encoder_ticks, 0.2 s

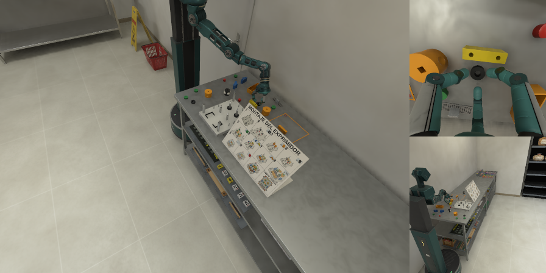R joints -22 60 34 -30 -66 -130, 681 191 35, 0 0 -100, -93 38 0, 40, tips 0 -28 152, 24 14 152, -25 14 152. Torso joints 646. Base. Camera 1411 -731 1005, -52 33 -79, 50 86 3
1795,2733,2435,1711,1294,567,40,0,-28,152,24,14,152,-25,14,152,646,0,0,2048

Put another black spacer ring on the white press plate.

1796,2734,2432,1711,1298,569,40,0,-28,152,25,15,152,-24,14,152,646,0,0,2048
